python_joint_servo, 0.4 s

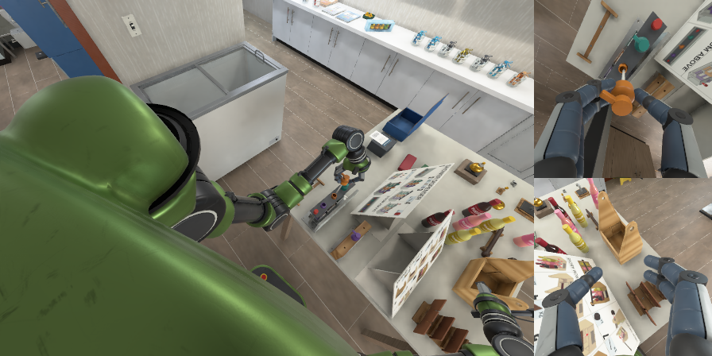R joints 41 -6 114 45 -66 68, 513 -495 307, 59 -49 -65, -64 -77 0, 57, tips 0 -38 146, 12 37 146, -12 36 146. L joints -10 23 90 33 -90 129, 608 66 305, -2 1 -100, 37 -93 -1, 24, tips 0 22 145, 12 -18 146, -12 -20 146. Torso joints 818. Base. Camera 85 43 1008, 39 34 -86, 65 -76 0
right.servo_j([0.708, -0.108, 1.989, 0.789, -1.158, 1.182])
right.gripper.move(0.057)
right.move_thumb(0.000, -0.038, 0.146)
right.move_index(0.012, 0.037, 0.146)
right.move_middle(-0.012, 0.036, 0.146)
left.servo_j([-0.177, 0.405, 1.571, 0.575, -1.578, 2.251])
left.gripper.move(0.024)
left.move_thumb(0.000, 0.022, 0.145)
left.move_index(0.012, -0.018, 0.146)
left.move_middle(-0.012, -0.020, 0.146)
torso.move(0.818)
base.move(0.000, 0.000, 0.000)

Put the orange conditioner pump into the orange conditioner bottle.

right.gripper.move(0.058)
right.move_middle(-0.012, 0.037, 0.146)
left.servo_j([-0.180, 0.393, 1.560, 0.574, -1.558, 2.241])
left.gripper.move(0.009)
left.move_thumb(0.000, 0.012, 0.142)
left.move_index(0.012, -0.009, 0.143)
left.move_middle(-0.012, -0.011, 0.143)
